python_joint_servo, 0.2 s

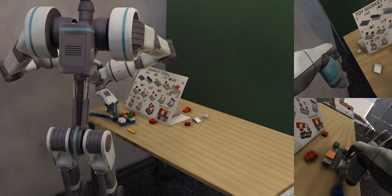R joints 88 16 -111 103 90 -98 -128, 422 -21 30, 8 -10 -99, -74 -67 1, 14, tips 25 34 132, 26 81 135, 9 56 78. L joints 58 44 -45 101 64 -66 3, 703 163 172, -10 -7 -99, -77 63 3, 24, tips 24 -27 133, 25 -89 135, 9 -55 92. Torso joints 524. Base. Camera -1552 -538 826, 94 15 -32, 16 -99 0
right.servo_j([1.535, 0.288, -1.944, 1.803, 1.578, -1.718, -2.232])
right.gripper.move(0.014)
right.move_thumb(0.025, 0.034, 0.132)
right.move_index(0.026, 0.081, 0.135)
right.move_middle(0.009, 0.056, 0.078)
left.servo_j([1.011, 0.773, -0.784, 1.766, 1.124, -1.158, 0.046])
left.gripper.move(0.024)
left.move_thumb(0.024, -0.027, 0.133)
left.move_index(0.025, -0.089, 0.135)
left.move_middle(0.009, -0.055, 0.092)
torso.move(0.524)
base.move(0.000, 0.000, 0.000)

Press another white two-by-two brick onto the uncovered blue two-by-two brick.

right.servo_j([1.530, 0.287, -1.949, 1.796, 1.570, -1.713, -2.237])
right.gripper.move(0.000)
right.move_thumb(0.025, 0.045, 0.129)
right.move_index(0.028, 0.068, 0.129)
left.servo_j([1.014, 0.772, -0.784, 1.765, 1.125, -1.159, 0.045])
left.move_thumb(0.024, -0.028, 0.134)
